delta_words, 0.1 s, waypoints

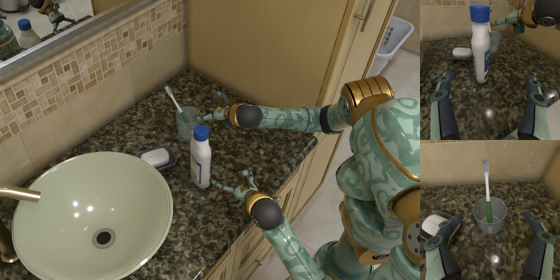R 8 828 878, -69 43 58, 64 -2 77, 74, tips 0 -40 94, 0 45 96. L 81 814 620, -40 34 85, 91 0 42, 83, tips 0 50 97, 0 -49 97. Camera 980, 2 74 67, 100 -3 0

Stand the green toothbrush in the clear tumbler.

R right 27 up 28 near 23 tipaway 0 open 10t500491502i500504501 L up 1t500500500i500500500
